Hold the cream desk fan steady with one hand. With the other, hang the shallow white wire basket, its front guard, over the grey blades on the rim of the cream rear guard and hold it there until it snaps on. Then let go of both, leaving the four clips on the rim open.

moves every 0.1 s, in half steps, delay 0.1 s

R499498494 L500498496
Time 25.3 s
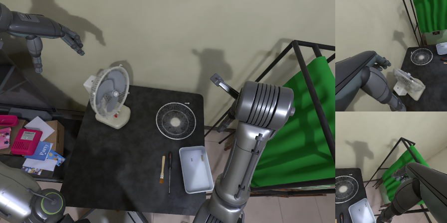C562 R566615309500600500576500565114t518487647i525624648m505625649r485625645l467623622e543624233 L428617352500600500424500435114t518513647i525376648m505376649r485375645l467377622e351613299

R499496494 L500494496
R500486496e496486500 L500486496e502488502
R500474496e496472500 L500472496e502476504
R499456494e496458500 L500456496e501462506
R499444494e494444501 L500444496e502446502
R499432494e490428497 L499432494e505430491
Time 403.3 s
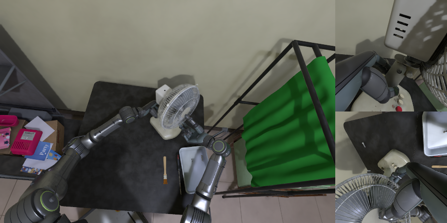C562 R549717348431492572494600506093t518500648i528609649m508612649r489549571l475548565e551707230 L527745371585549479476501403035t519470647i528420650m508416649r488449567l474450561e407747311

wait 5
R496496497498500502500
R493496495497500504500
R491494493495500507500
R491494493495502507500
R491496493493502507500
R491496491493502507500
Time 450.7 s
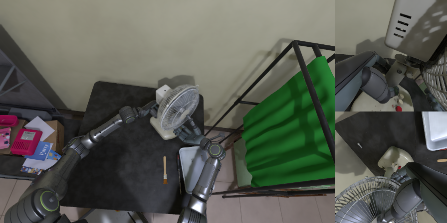C562 R549722350440482578480598507114t518490647i524625648m505625649r485625644l467623622e549713228 L527745371585549479476501403035t519470647i528420649m508416649r488449567l474450561e407748311

hold
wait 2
R496494498
R496492498
R496490500
R496490500
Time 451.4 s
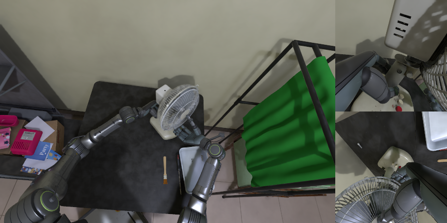C562 R549722350440482578480598507114t518490647i525624648m505625649r485625644l467623622e549713228 L527745371585549479476501403035t519470647i528420649m508416649r488449567l474450561e407748311

R496490500
R496490498
R496490498
R496488498
R496488498t501500500
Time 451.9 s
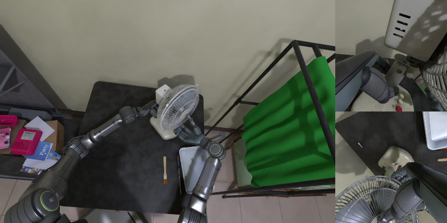C562 R549721350440482578480598507114t518491647i525624648m505625649r485625644l467623622e549712228 L527745371585549479476501403035t519470647i528420649m508416649r488449567l474450561e407747311

R496488498
R496490498
R496490500
hold
hold
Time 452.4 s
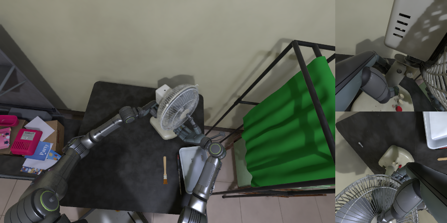C562 R548719350440482578480598507114t518491647i525625648m505625649r485625644l467623622e549711228 L527745371585549479476501403035t519470647i528420649m508416649r488449567l474450561e407747311

Rm500499500
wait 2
Ri500499500
Rm500498500
hold
Rm500498501
Ri500497501
Ri500496501
Ri500494502
Ri500493502
Ri500492502
Ri499492502
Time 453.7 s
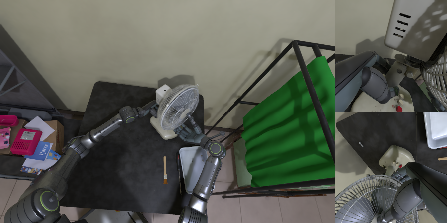C562 R548719350440482578480598507114t518490647i525622649m505624650r485625644l467623622e549711228 L527745371585549479476501403035t519470647i528420649m508416649r488449567l474450561e407747311

Ri499491502m500500499
Ri499490502m500501499
hold
Ri500489502m500501500
Ri500490502 Lt506458482m498524491
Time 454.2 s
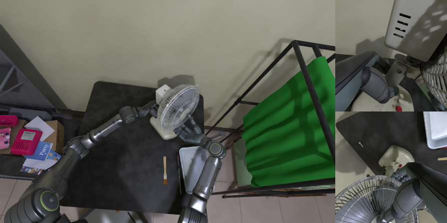C562 R548719350440482578480598507114t519489647i525618649m505624649r485625644l467623622e549711228 L527745371585549479476501403035t519470647i528420649m508416649r488449567l474450561e407747311

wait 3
R498494496t500503500
hold
Ri499492502
Rt499503501
hold
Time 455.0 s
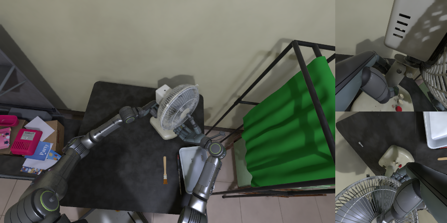C562 R548719350440482578480598507113t519489646i525617650m505625649r485625644l467623622e549711228 L527745371585549479476501403035t519470647i528420649m507416649r488449567l474450561e407748311

hold
Rt500504501
Rt500503500i500493501
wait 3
R498494498i500492502
R498492498i500491502
R498490498i500492502
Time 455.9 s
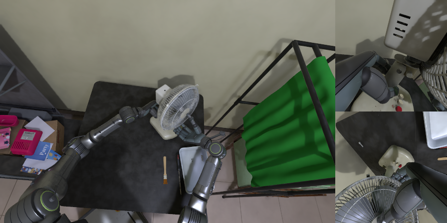C562 R548719350440482578480598507114t518489646i524617650m505625649r485625644l467623622e549711228 L527745371585549479476501403035t519470647i528420649m507416649r488449567l474450561e407748311

R500490496
Ri500494501
R500490498
R500490498i500495501
R500490498
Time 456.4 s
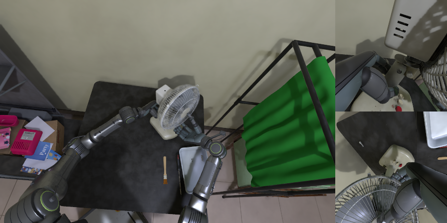C562 R549718351440482578480598507113t518489646i525615651m505625649r485625644l467623622e549710229 L527745371585549479476501403035t519470647i528420649m507416649r488449567l474450561e407748311

Ri500495501
R498492496
Ri500495501
R498494496
hold
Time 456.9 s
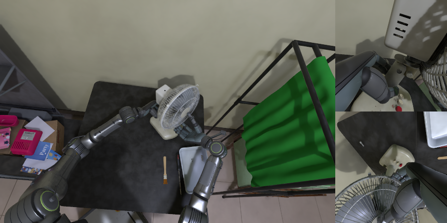C562 R549717351440482578480598507113t518490646i525618650m505625649r485625644l467623622e549710229 L527745371585549479476501403035t519470647i528420649m507416649r488449567l474450561e407748311

hold
hold
hold
Rt501501500
hold
Rt501501501
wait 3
Ri499494501
hold
Rt501502500
Rt501501500
hold
Ri500493501
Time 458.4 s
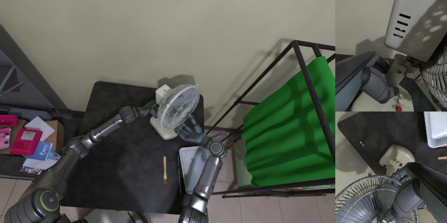C562 R549717351440482578480598507113t519490646i525617650m505625649r485625644l467623622e549710229 L527745371585549479476501403035t519470647i528420649m507416649r488449567l474450561e407748311

Rt500501500
Ri500492502
hold
hold
Rt501501500
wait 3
Ri499492501
hold
Ri499493501
